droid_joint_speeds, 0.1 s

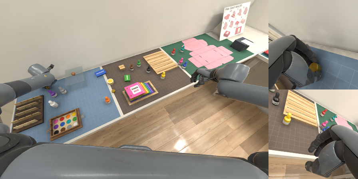R joints 42 101 -71 127 43 -34 64, 521 -335 153, 0 1 -100, 100 7 0, 21, tips 17 28 123, 25 66 125, 6 66 124, -13 40 67. L joints 39 72 -73 60 53 -55 105, 524 690 16, -1 0 -100, -9 -100 0, 19, tips 17 -29 123, 25 -64 124, 6 -65 124, -13 -41 59. Torso joints 696. Base. Head 4 56. Camera 121 5 639, 56 4 -83, 7 -100 0

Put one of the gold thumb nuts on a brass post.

[0.00, 0.01, 0.00, 0.00, 0.00, 0.01, 0.00, 0.78, 0.000, 0.000, 0.000, 0.000, 0.000, 0.000, 0.000, 0.000, 0.000, 0.000, 0.000, 0.000, 0.01, 0.17, 0.06, 0.22, 0.02, -0.11, 0.00, 0.95, 0.000, 0.000, 0.000, 0.000, 0.000, 0.000, 0.000, 0.000, 0.000, 0.000, 0.000, 0.000, 0.000, 0.000, 0.000, 0.00, 0.00, 0.00]
